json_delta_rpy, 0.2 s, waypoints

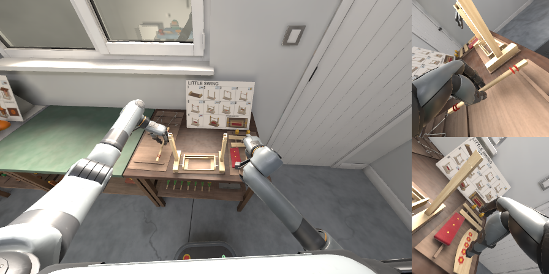R 505 -214 893, 26 -17 -95, 96 3 26, 94, tips 17 -8 123, 29 102 125, 6 102 125, -13 40 66. L 638 217 822, 0 -8 -100, 8 99 -8, 6, tips 16 -35 123, 24 -57 125, 6 -58 124, -14 -42 56. Base. Camera 130 -3 1416, 67 -3 -74, -4 -100 0

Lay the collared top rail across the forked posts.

{"right": {"position": {"x": -0.2, "y": 0.1, "z": 0.2}, "grip": 0.97, "thumb": {"thumb_x": 0.1, "thumb_y": -0.2, "thumb_z": 0.5}, "index": {"index_x": -0.5, "index_y": -0.8, "index_z": 0.1}, "middle": {"middle_x": 0.0, "middle_y": 0.2, "middle_z": 0.0}, "ring": {"ring_x": -0.2, "ring_y": 0.3, "ring_z": 0.4}}, "left": {"position": {"x": 15.4, "y": -11.2, "z": 34.5}, "rotation": {"roll": -0.7, "pitch": -1.0, "yaw": 10.4}, "grip": 0.00, "thumb": {"thumb_x": 1.3, "thumb_y": -11.4, "thumb_z": -4.0}, "index": {"index_x": -0.9, "index_y": 7.3, "index_z": -2.7}, "middle": {"middle_x": 0.0, "middle_y": 4.7, "middle_z": -2.0}, "ring": {"ring_x": 0.1, "ring_y": 0.0, "ring_z": -0.1}}}
